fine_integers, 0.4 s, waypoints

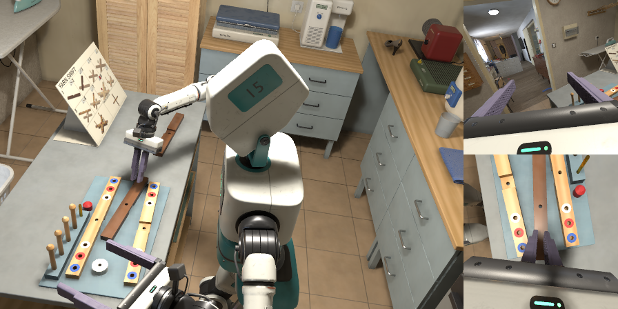R 436 -236 81, 11 32 -94, 93 -38 -2, 15. L 417 404 406, 90 -43 -7, -44 -89 -10, 128. Base. Camera 223 953 1151, -7 -79 -61, -99 -1 13
43633,-23592,8147,-24131,-16134,-4100,1464,41670,40432,40560,20573,-5771,19611,12800,0,0,0

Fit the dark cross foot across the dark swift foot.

44587,-20492,6237,-22735,-17915,-4000,6024,41645,40452,40597,20570,-5774,19612,12800,0,3,-2
